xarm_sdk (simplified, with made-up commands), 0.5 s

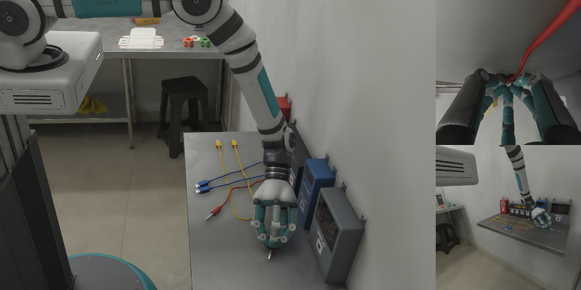R 597 -204 821, -12 -74 -67, 50 -62 60, 7, tips 0 -15 145, 17 2 145, 6 8 143, -6 8 143, -9 -4 143. Camera 398 -819 1511, 8 83 -55, 100 -6 4
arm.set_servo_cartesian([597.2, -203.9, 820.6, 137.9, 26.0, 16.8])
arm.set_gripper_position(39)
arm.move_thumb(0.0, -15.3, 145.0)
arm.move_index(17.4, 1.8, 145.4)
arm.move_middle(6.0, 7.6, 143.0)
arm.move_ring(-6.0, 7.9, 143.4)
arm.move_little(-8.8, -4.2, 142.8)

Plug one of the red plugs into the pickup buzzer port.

arm.set_servo_cartesian([596.7, -200.6, 834.2, 137.8, 26.0, 18.3])
arm.set_gripper_position(3)
arm.move_thumb(0.0, -7.8, 141.3)
arm.move_index(3.3, -0.9, 139.3)
arm.move_middle(1.9, 3.0, 139.4)
arm.move_ring(-1.8, 2.6, 139.6)
arm.move_little(-3.6, -1.2, 139.3)
